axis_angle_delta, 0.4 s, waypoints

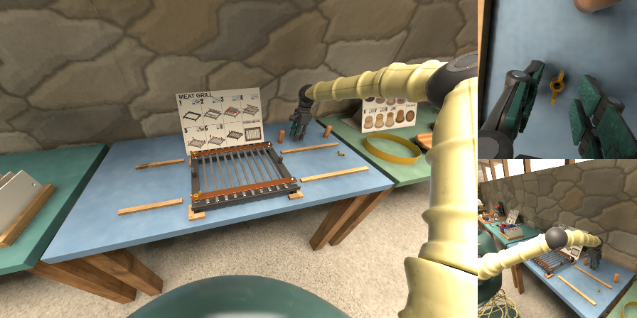R 909 -330 35, 0 0 -100, 98 21 0, 40. Base. Head 0 41. Camera 135 -1 522, 76 0 -65, 0 -100 0

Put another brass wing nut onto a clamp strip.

position: -0.1 0.1 -1.4; rotation: -0.42 -0.20 -0.88 0.2
base: 0.0 0.0 0.0
head: -0.2 0.0
